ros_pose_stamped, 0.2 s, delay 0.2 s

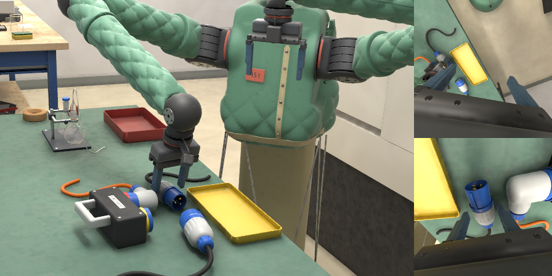R 753 -111 49, -17 -20 -97, 77 -64 0, 60. L 634 105 330, 0 0 -100, 0 100 0, 110. Camera 2065 370 651, -91 -27 -32, -30 95 4
right_pose: {position: {x: 0.7533, y: -0.1111, z: 0.0492}, orientation: {x: 0.898, y: 0.419, z: -0.120, w: 0.055}}
right_gripper: {position: 0.0596}
left_pose: {position: {x: 0.6336, y: 0.1047, z: 0.3301}, orientation: {x: 0.001, y: -1.000, z: 0.000, w: 0.001}}
left_gripper: {position: 0.1100}

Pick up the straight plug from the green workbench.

right_pose: {position: {x: 0.7492, y: -0.1160, z: 0.0228}, orientation: {x: 0.898, y: 0.420, z: -0.119, w: 0.055}}
left_pose: {position: {x: 0.6335, y: 0.1048, z: 0.3302}, orientation: {x: 0.001, y: -1.000, z: -0.001, w: 0.001}}
